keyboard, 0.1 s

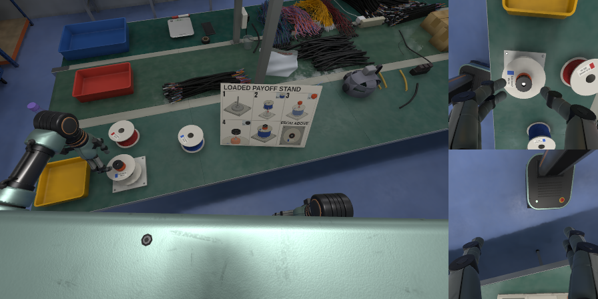R 252 699 79, 0 100 0, -100 0 2, 126, tips 0 -75 146, 12 74 147, -12 74 147. L -450 659 290, 0 100 0, -25 0 97, 55, tips 0 37 146, 12 -36 147, -12 -35 147. Base. Camera 842, 0 89 45, 100 0 0

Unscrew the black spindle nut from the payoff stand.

-
